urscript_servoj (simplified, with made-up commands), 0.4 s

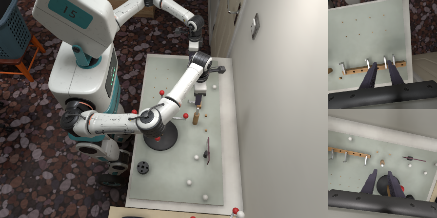R joints 108 10 -93 69 -76 95 -122, 526 -26 259, 5 0 -100, 3 -100 0, 36. L joints 102 51 -102 91 -83 88 39, 501 293 158, 0 1 -100, 2 100 1, 36. Torso joints 380. Base. Camera 414 -648 1235, -4 50 -87, 100 6 0
right: servoj([1.8862, 0.1675, -1.6263, 1.2001, -1.3260, 1.6520, -2.1379])
right: rq_move(183)
left: servoj([1.7868, 0.8836, -1.7747, 1.5937, -1.4402, 1.5349, 0.6752])
left: rq_move(184)
set_torso([0.380])
set_base([0.000, 0.000, 0.0000])

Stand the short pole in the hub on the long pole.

right: servoj([1.7694, 0.1389, -1.6667, 1.1262, -1.3633, 1.5936, -2.2127])
set_base([0.000, 0.000, 0.0002])
